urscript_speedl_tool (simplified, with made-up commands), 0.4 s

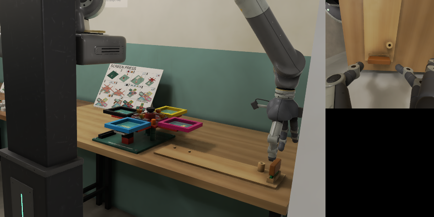R 398 354 1013, 0 100 0, 56 0 83, 88, tips 0 -57 176, 30 124 157, 0 54 178, -30 122 159. Base. Camera 1267, 1 22 97, 100 -5 0

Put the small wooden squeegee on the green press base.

speedl(in_tool([-0.001, 0.001, 0.061, 0.00, 0.00, 0.00]), a=5)
rq_move(107)
set_thumb([0.000, 0.000, 0.000])
set_index([0.000, 0.000, 0.000])
set_middle([0.000, 0.000, 0.000])
set_ring([0.000, 0.000, 0.000])
set_base([0.000, 0.000, 0.000])
